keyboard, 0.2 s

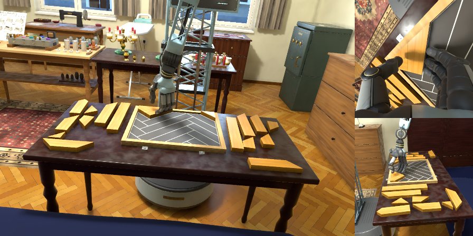R -57 543 1263, -21 96 21, 66 29 -70, 57, tips 0 -41 176, 30 39 178, 0 39 178, -30 39 178. Camera 612, 4 43 90, 100 -8 0

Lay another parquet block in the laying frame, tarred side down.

> a17 r10 s18 k1 e2 l1 z2 thumb 0 -1 0 index 0 2 0 middle 0 1 0 ring 0 2 0
